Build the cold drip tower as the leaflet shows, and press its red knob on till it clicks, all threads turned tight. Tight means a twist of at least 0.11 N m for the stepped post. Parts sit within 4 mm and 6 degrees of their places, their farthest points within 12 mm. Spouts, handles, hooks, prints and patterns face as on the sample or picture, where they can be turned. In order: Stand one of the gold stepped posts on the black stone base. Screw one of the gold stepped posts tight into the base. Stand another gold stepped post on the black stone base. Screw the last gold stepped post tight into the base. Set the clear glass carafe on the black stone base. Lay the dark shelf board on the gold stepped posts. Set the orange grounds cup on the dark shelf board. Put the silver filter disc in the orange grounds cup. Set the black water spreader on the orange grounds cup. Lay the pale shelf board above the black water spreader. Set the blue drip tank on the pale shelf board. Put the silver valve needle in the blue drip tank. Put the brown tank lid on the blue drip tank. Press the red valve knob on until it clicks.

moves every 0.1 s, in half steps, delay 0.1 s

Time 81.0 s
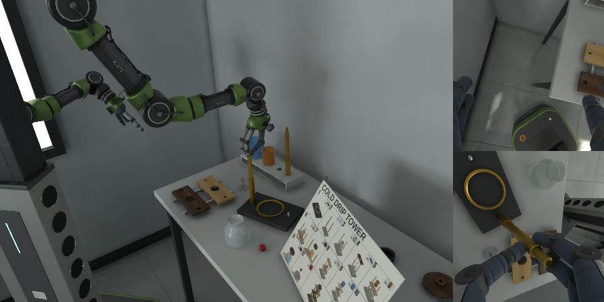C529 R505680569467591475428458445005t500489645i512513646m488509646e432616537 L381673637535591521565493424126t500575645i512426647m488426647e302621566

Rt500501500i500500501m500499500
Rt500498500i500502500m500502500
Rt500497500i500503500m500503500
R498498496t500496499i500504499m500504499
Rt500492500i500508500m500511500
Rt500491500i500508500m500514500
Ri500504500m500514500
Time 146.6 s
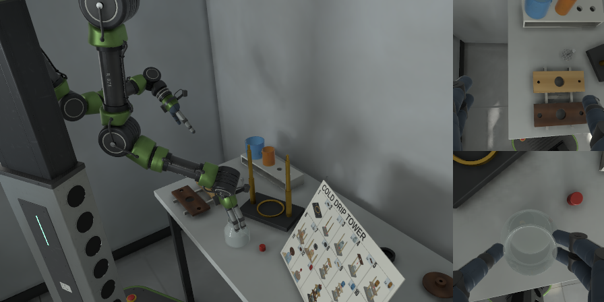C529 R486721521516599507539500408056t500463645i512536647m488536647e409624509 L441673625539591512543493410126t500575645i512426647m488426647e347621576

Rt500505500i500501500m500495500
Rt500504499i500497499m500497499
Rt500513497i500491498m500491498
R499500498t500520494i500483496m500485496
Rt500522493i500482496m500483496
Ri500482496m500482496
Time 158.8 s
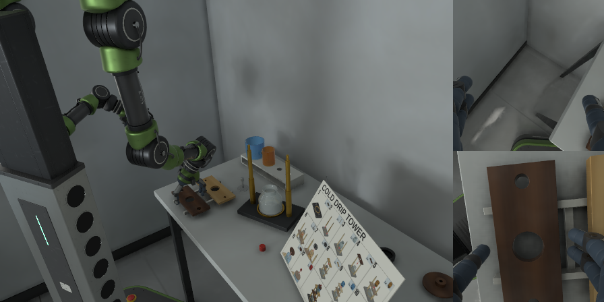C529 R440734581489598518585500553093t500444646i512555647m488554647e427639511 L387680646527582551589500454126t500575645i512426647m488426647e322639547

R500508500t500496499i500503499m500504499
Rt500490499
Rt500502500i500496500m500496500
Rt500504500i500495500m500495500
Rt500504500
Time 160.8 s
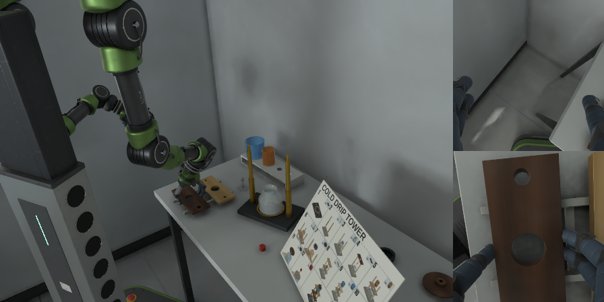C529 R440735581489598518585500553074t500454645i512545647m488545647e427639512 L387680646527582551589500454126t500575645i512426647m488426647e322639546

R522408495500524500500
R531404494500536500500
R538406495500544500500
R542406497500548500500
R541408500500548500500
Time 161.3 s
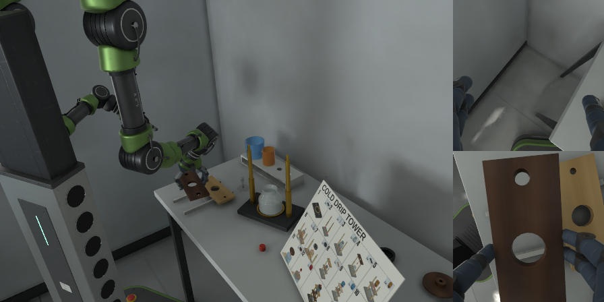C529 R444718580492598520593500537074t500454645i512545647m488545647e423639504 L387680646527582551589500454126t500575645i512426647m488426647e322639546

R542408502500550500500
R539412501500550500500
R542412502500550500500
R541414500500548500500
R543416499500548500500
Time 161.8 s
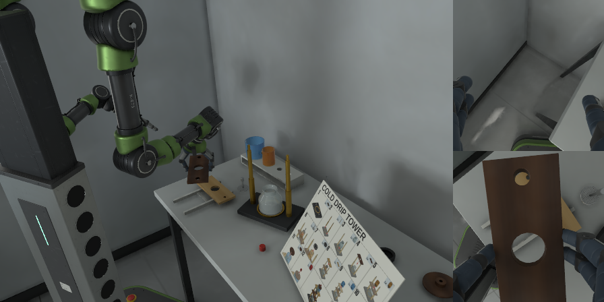C529 R454698581500598521600500500074t500454645i512545647m488545647e420639500 L387680646527582551589500454126t500575645i512426647m488426647e322639547

R544420496500548500500
R545422495502550499500
R548426492502550499500
R549430489501550497500
R550434484500548500500
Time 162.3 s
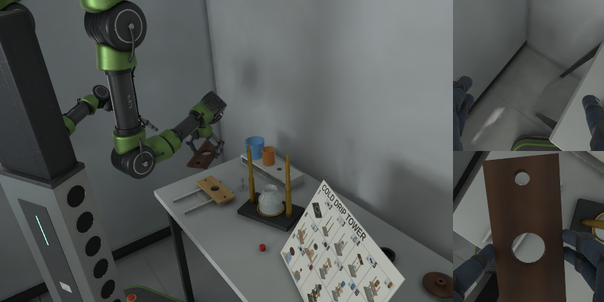C529 R464682580507598520594500466074t500454645i512545647m488545647e418639500 L387680646527582551589500454126t500575645i512426647m488426647e322639547

R550438479500548500500
R552444474500548500500
R554450470499550498500
R556456465499550498500
R556462460499550498500
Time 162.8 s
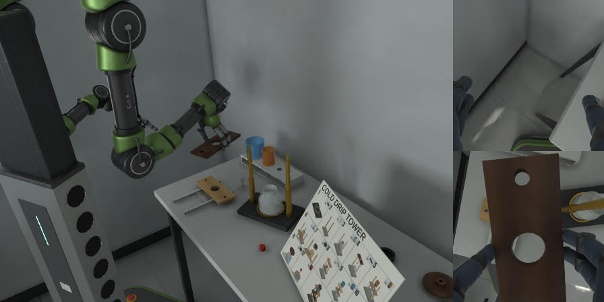C529 R474671576513598517579500438074t500454645i512545647m488545647e418639501 L387680646527582551589500454126t500575645i512426647m488426647e322639547

R554468457502548499500
R553474455502548499500
R552478453502548499500
R551482451499550498500
R550486450499550498500
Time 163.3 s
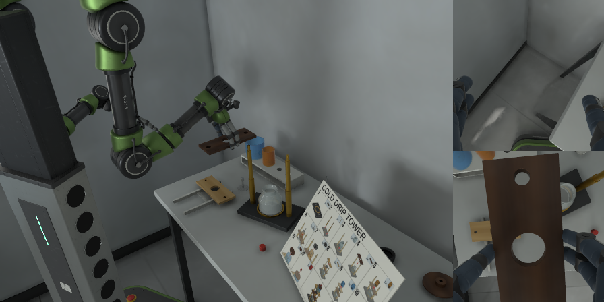C529 R486664567518598511550501414074t500454645i512545647m488545647e416639501 L387680646527582551589500454126t500575645i512426647m488426647e322639547

R549490448499550498500
R547494449499548498500
R547496449499548498500
R544498448499548498500
R544500448500550500500
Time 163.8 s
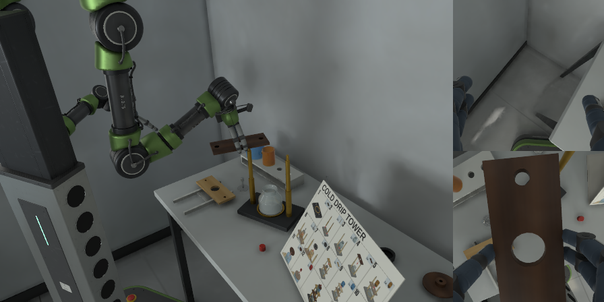C529 R496663556521598504518500402074t500454645i512545647m488545647e415639502 L387680646527582551589500454126t500575645i512426647m488426647e322639547

R544500448500550500500
R544502448500550500500
R543502449499548498500
R543504449499548498500
R543504449499548498500
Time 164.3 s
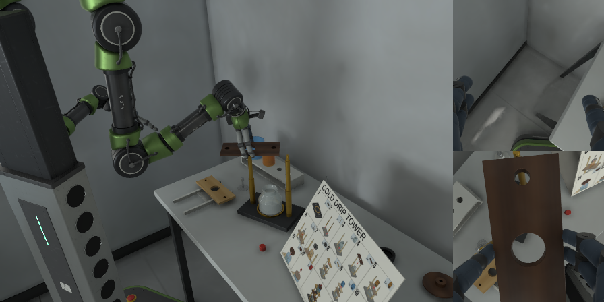C529 R506664546521598496483500401074t500454645i512545647m488545647e414639503 L387680646527582551589500454126t500575645i512426647m488426647e322639547

R543506449499550498500
R541506450499550498500
R540504453499548498500
R535502460499540498500
R527502469500530500500
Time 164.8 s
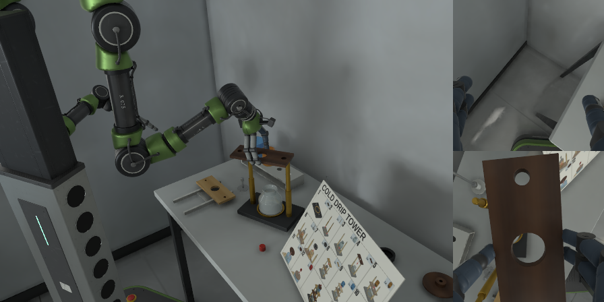C529 R514665536519598489450500413074t500454645i512545647m488545647e416639505 L387680646527582551589500454126t500575645i512426647m488426647e322639547

R514502481500518500500
hold
hold
hold
hold
R501498513
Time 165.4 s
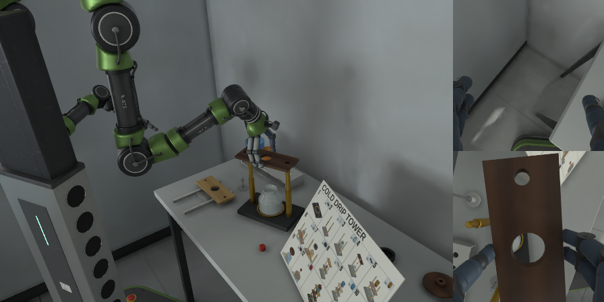C529 R517666533517598487441499419074t500454645i512545647m488545647e418639505 L387680646527582551589500454126t500575645i512426647m488426647e322639547

R501498531
R505500554
R506502572
R506502581
R507502583
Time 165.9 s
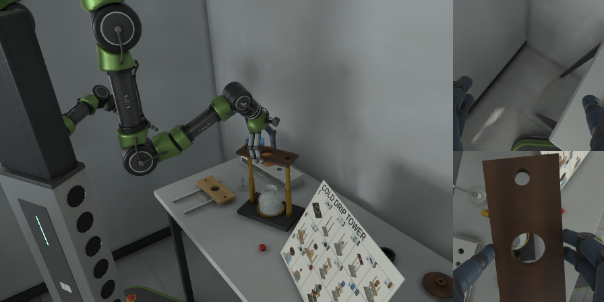C529 R518666540517598487441499419074t500454645i512545647m488545647e421639506 L387680646527582551589500454126t500575645i512426647m488426647e322639547

R506502577
R505504563
R503506542
R501510522
R499512507
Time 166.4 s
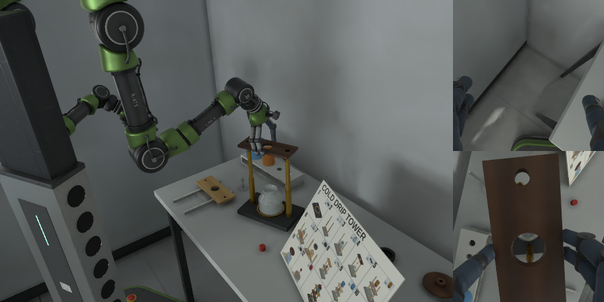C529 R520667555517598486441499419074t500454645i512545647m488545647e428639509 L387680646527582551589500454126t500575645i512426647m488426647e322639546

R498514501
R497518499
R497520499
R497522499
R497524499
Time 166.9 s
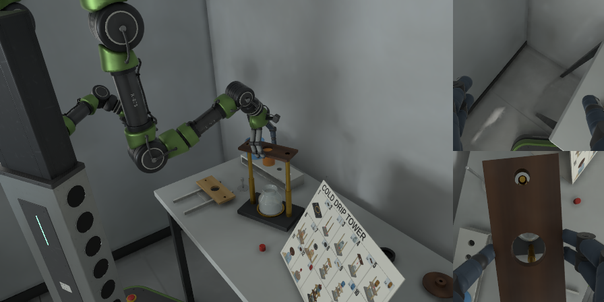C529 R520671556517598487441499419074t500454645i512545647m488545647e427639508 L387680646527582551589500454126t500575645i512426647m488426647e322639546

R499524498
R499522498
R499524498
R499530498
R499542498
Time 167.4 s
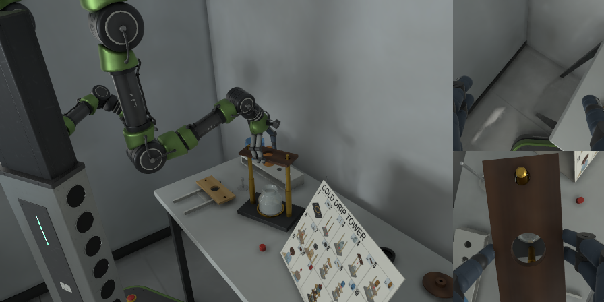C529 R520676556517598487441499419074t500454645i512545647m488545647e426640508 L387680646527582551589500454126t500575645i512426647m488426647e322639546

R497554499
R496564497
R497568499
R499568498
R499568498
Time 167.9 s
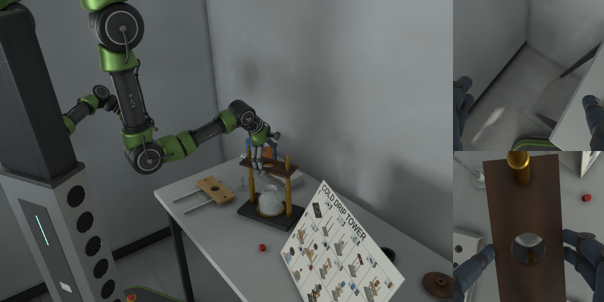C529 R520687556517598487441499419074t500454645i512545647m488545647e425640507 L387680646527582551589500454126t500575645i512426647m488426647e322639546

R499568498
R499568498
R499560498
R499550498
R499534498
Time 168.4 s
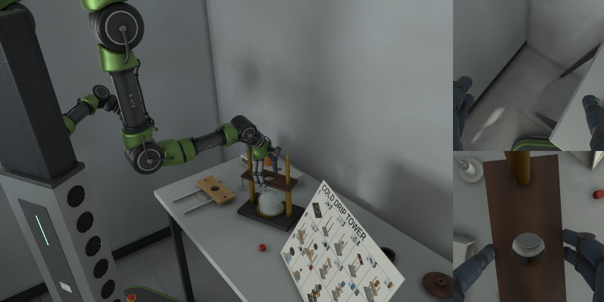C529 R520702556517598487441499419074t500454645i512545647m488545647e425640507 L387680646527582551589500454126t500575645i512426647m488426647e322639546

R499522498
R499510498
hold
hold
hold
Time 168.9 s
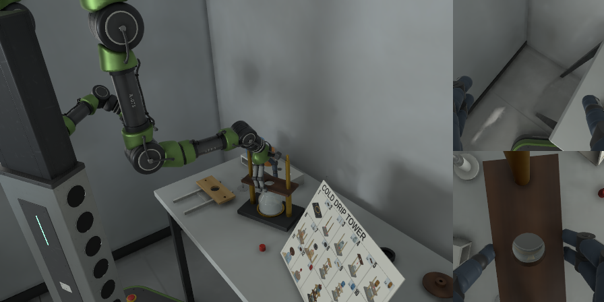C529 R520706556517598487441499419074t500454645i512545647m488545647e425640507 L387680646527582551589500454126t500575645i512426647m488426647e322639546

R499500498t500518499i500485499m500485499
Rt500506500i500495500m500495500
Rt500499500i500501500m500501500
Rt500498500i500502500m500502500
Rt500497500i500503500m500503500
Rt500496500i500504500m500504500
Rt500493500i500507500m500507500
R497498499t500495500i500505500m500505500
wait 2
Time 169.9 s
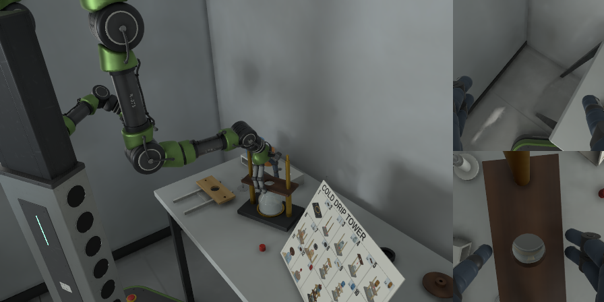C529 R520706556517598487441499419090t500446645i512553647m488552647e425640507 L387680646527582551589500454126t500575645i512426647m488426647e322639547

R499496498
R499484498
R499468498t500504500i500496500m500496500
R496442500t500505500m500495500
R489422506499496498500t500505500i500495500
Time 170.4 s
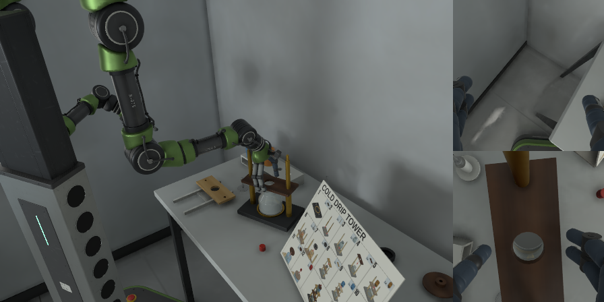C529 R520704556517598487441499419090t500446645i512553647m488553647e425640507 L387680646527582551589500454126t500575645i512426647m488426647e322639547

R471412518496484493500t500506500i500496500m500496500
R452414529493472488500t500501500i500498500m500499500
R432430542490462482500
R420446549490460482500
R411466558492458482500
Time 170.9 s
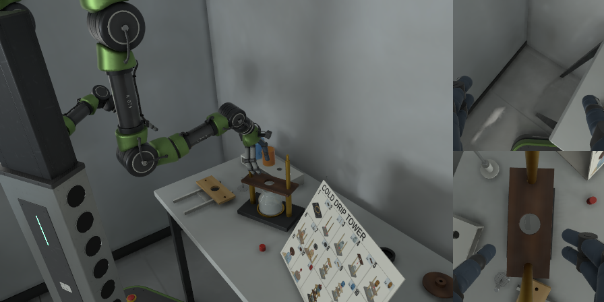C529 R514689560525596486452500412080t500452645i512548647m488548647e420639504 L387680646527582551589500454126t500575645i512426647m488426647e322639546

R407482563493458483500
R407498567496456484500
R409510571496456484500
R413520575498454485500
R418524579500454488500
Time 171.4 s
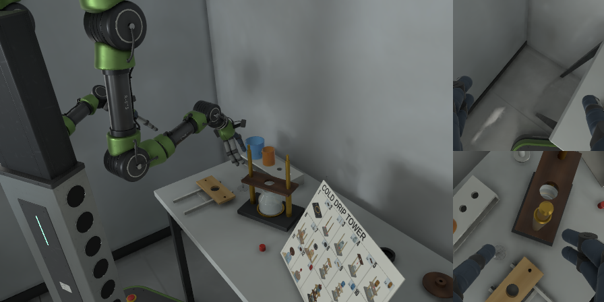C529 R494685575541591492483499401080t500451645i512548647m488548647e415638495 L387680646527582551589500454126t500575645i512426647m488426647e322639547

R423530584501454490500
R429532587502454492500
R436536590502452495500
R439536593503452496500
R446534596502452499500
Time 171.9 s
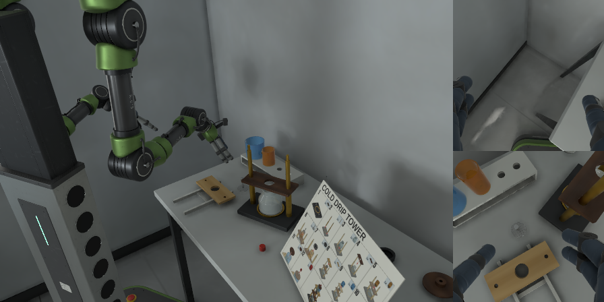C529 R480692593548588507516499401080t500451645i512548647m488548647e418638494 L387680646527582551589500454126t500575645i512426647m488426647e322639547

R448534597502454499500
R454530599501454502500
R456530598501452502500
R456528595499454503500
R459526587499456503500
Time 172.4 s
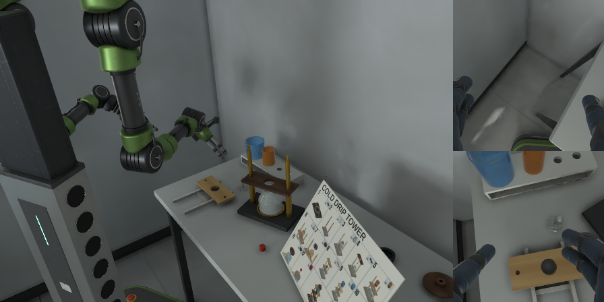C529 R470699614543587522547499412080t500451645i512548647m488548647e424639504 L387680646527582551589500454126t500575645i512426647m488426647e322639547

R466520571500466504500
R475514550502474504500
R484506529
hold
R497498504500498500500
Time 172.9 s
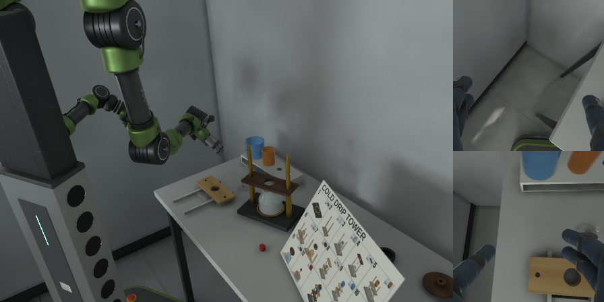C529 R465702626537588530564500423080t500451645i512548647m488548647e428639515 L387680646527582551589500454126t500575645i512426647m488426647e322639546

hold
hold
hold
B500498500
B501491500
B503480500
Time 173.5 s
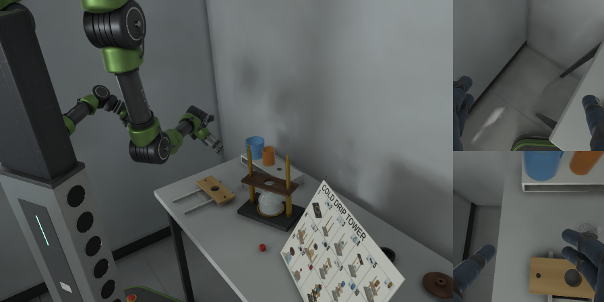C529 R465702627537588530564499423080t500451645i512548647m488548647e428639515 L387680646527582551589500454126t500575645i512426647m488426647e322639546

L504498495 B505469500
B507459500
B508451500
B509444499
B509439499
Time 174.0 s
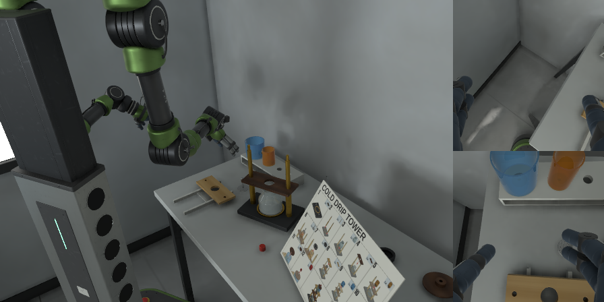C529 R481702621537588530564499423080t500451645i512548647m488548647e445639510 L404680640527582551589500454126t500575645i512426647m488426647e339639541

B510435500
B510434500
B510434499
B510435499
B510438500
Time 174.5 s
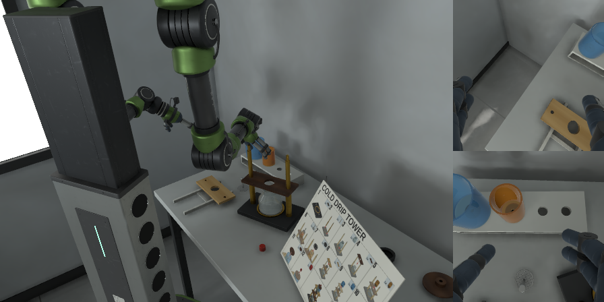C529 R517702608537588530564499423080t500451645i512548647m488548647e477639499 L440680628527582551588500453126t500575645i512426647m488426647e371639530

B509443500
B507450500
B506457500
B505467500
B504477499
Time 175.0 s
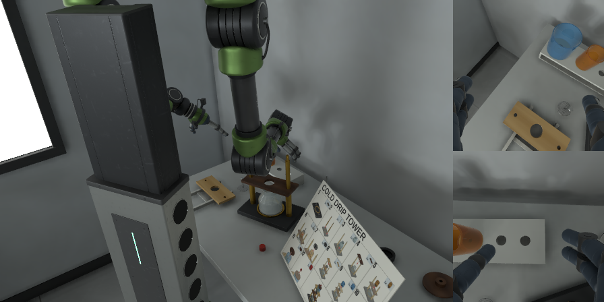C529 R543702599536588530564500423080t500451645i512548647m488548647e504639489 L466680618527582551589500453126t500575645i512426647m488426647e398639520

B502488499
hold
hold
hold
hold
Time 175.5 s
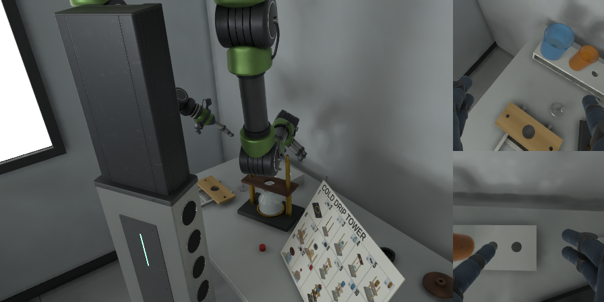C529 R547702598537588530564499423080t500451645i512548647m488548647e510639487 L470680617527582551588500453126t500575645i512426647m488426647e405639518

hold
hold
hold
hold
hold
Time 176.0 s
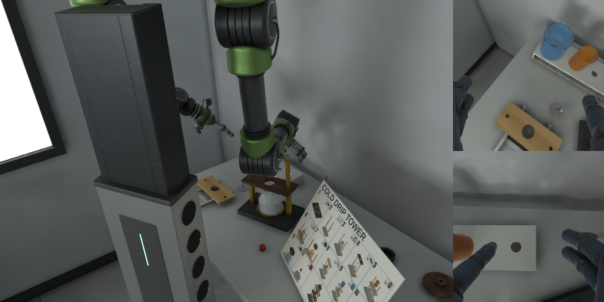C529 R548702598537588530564500423080t500451645i512548647m488548647e510639487 L470680617527582551588500453126t500575645i512426647m488426647e405639518

R490500510502494499500
R480502522502488499500
R468502541504476498500
R457504558505468497500
R446504571507462496500
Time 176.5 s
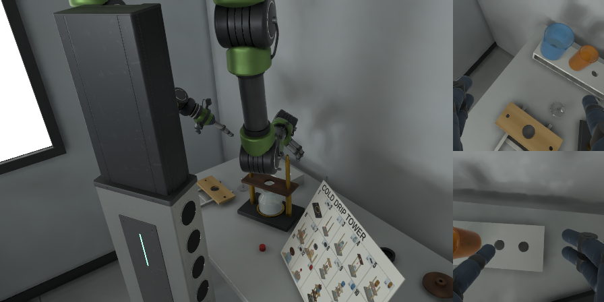C529 R544703602535587534570500428080t500451645i512548647m488548647e511639489 L470680617527582551588500453126t500575645i512426647m488426647e405639518

R440506578509458495500
R437506580509456495500
R437506580509456495500
R440506578509456495500
R444504572508460498500
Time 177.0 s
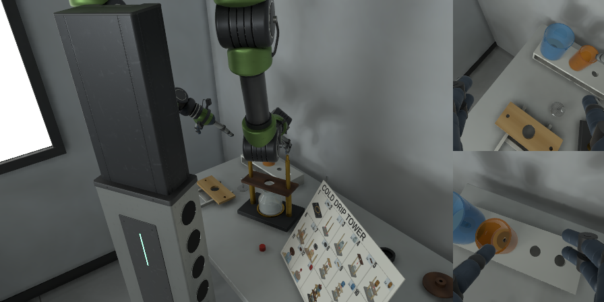C529 R532704619526584547588500452080t500451645i512548647m488548647e513637501 L470680617527582551588500453126t500575645i512426647m488426647e405639518

R455504559506466499500
R466502542504476500500
R480500525
R489498509502492499500
hold
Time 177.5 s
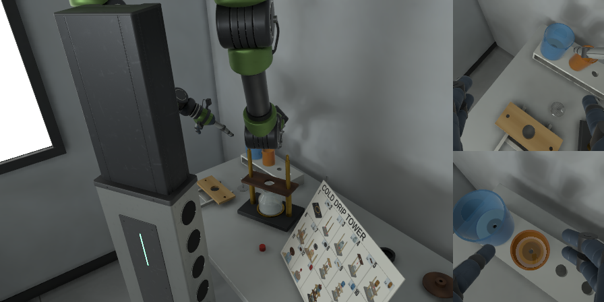C529 R524705630518582555595500469080t500451645i512548647m488548647e515633513 L470680617527582551588500453126t500575645i512426647m488426647e405639518

hold
R501500497500500500500
hold
hold
R502512499
R504526498t500504500i500496500m500496500
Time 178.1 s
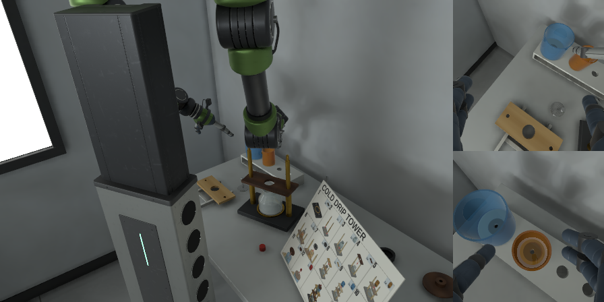C529 R524705630517582555596500470080t500451645i512548647m488548647e515633513 L470680617527582551588500453126t500575645i512426647m488426647e405639518

R503542496i500497500m500497500
R503548496t500503500m500497500
R501544497t500504500i500497500m500497500
R501536497t500509500i500493500m500492500
Rt500501500i500499500m500499500
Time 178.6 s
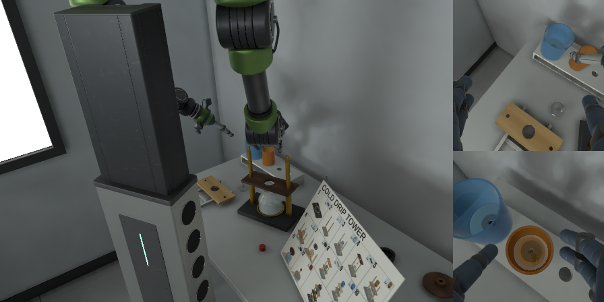C529 R525713630517582555596500470074t500454645i512545647m488545647e516631517 L470680617527582551588500453126t500575645i512426647m488426647e405639518

R501510497500502500500t500498500
hold
Rt500505500i500495500m500495500
R499498498t500505500i500495500m500495500
hold
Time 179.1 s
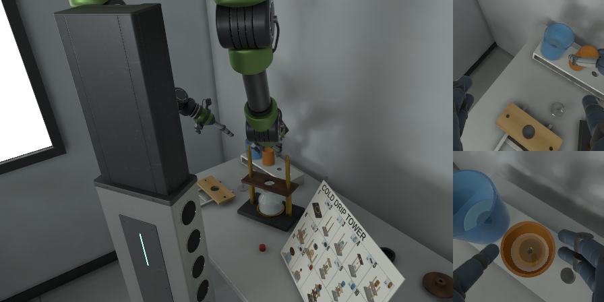C529 R525716629518582555595500470070t500456646i512543647m488543647e516630518 L470680617527582551588500453126t500575645i512426647m488426647e405639518

Rt500505500i500495500m500495500
Rt500505500i500495500m500495500
Rt500505500i500495500m500495500
Rt500505500i500495500m500495500
Rt500501500i500499500m500499500
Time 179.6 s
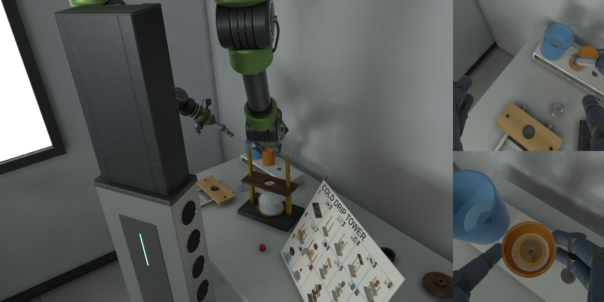C529 R525716629518582555595500470054t500464646i512535647m488535647e516630518 L470680617527582551588500453126t500575645i512426647m488426647e405639518

Rt500506499i500496499m500496499
Rt500511498i500492499m500492499
Rt500514497i500490498m500489498
Ri500490498
Rt500514497i500489498m500488498
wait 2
R499484498
R499470498
R499452498
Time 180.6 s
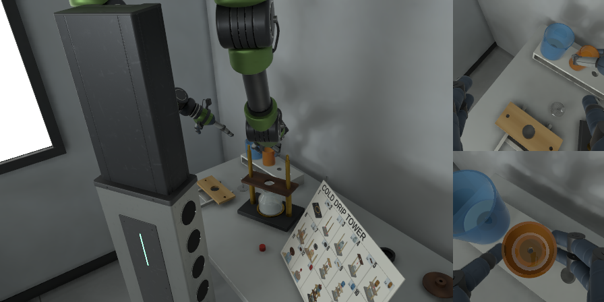C529 R525716629518582555595500470052t500466645i512534647m488534647e516630518 L470680617527582551588500453126t500575645i512426647m488426647e405639518

R501440497
R500424491
R500416479500502500500
R499404457500506500500
R499400432500508500500
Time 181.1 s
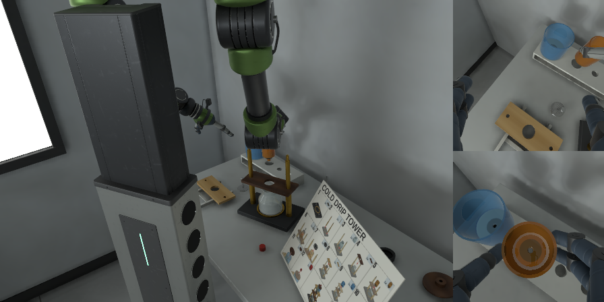C529 R525704629518582555595500470052t500466645i512534647m488534647e514633511 L470680617527582551588500453126t500575645i512426647m488426647e404639518

R500402409500512500500
R501408394500512500500
R500418384500512500500
R497428378500512500500
R496440372500512500500
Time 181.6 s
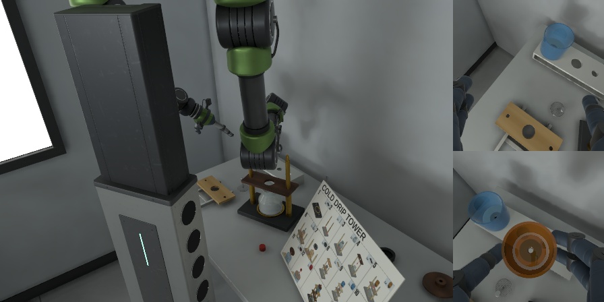C529 R524685611521582553593500463052t500466645i512534647m488534647e510639491 L470680617527582551588500453126t500575645i512426647m488426647e405639518

R496450368499514498500
R493462362499514498500
R490472362499514498500
R487482361500512500500
R486490359500512500500
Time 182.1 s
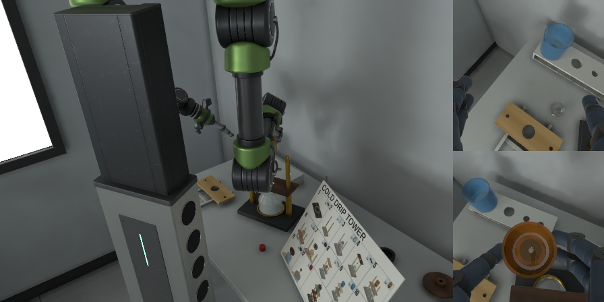C529 R523675584526582550589499455052t500466645i512534647m488534647e504638465 L470680617527582551588500453126t500575645i512426647m488426647e405639518

R485498360500512500500
R482504359499514498500
R480514360499514498500
R479520363499512498500
R481526371500512500500
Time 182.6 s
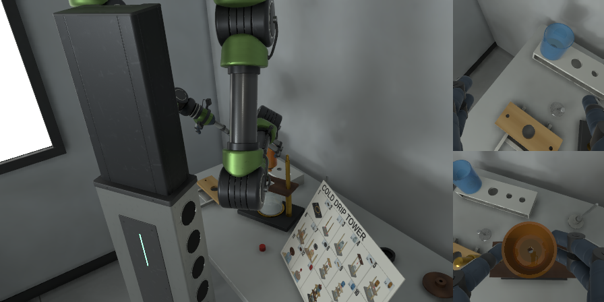C529 R520674559530582548585499447052t500466645i512534647m488534647e497629436 L470680617527582551588500453126t500575645i512426647m488426647e405639518

R482526384500510500500
R485524410500508500500
R489518438499506498500
R494512464
hold
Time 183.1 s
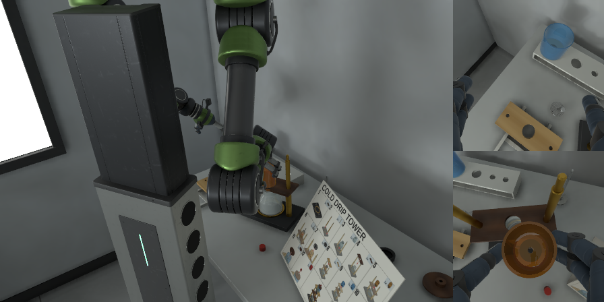C529 R516680534534582546581499441052t500466645i512534647m488534647e495615416 L470680617527582551588500453126t500575645i512426647m488426647e405639518

hold
hold
hold
R501500513
R503500530
R506502552501500502500
